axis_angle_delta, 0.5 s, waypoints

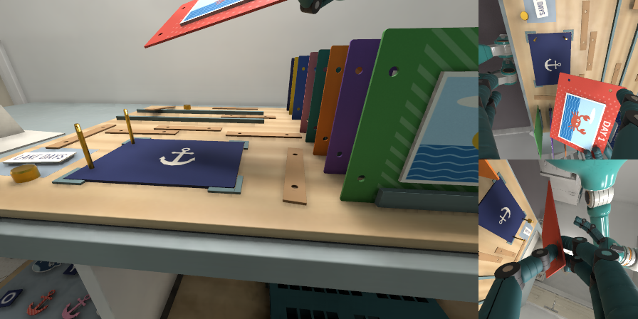R 480 27 1002, -71 66 -26, -37 -3 93, 0, tips 0 -8 145, 12 7 146, -12 4 146. L 381 194 1013, 10 -10 -99, 99 5 10, 126, tips 0 82 141, 12 -80 143, -12 -80 143. Base. Head 13 25. Camera 180 21 897, 88 21 -42, 23 -97 0

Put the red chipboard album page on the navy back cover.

right position: -3.7 5.3 -2.2; rotation: -0.10 0.99 -0.05 19.5; thumb: 0.0 2.4 -1.4; index: 0.0 -2.1 -1.1; middle: 0.0 -1.8 -1.0
left position: 0.0 0.0 0.0; thumb: 0.0 0.0 0.0; index: 0.0 0.0 0.0; middle: 0.0 0.0 0.0
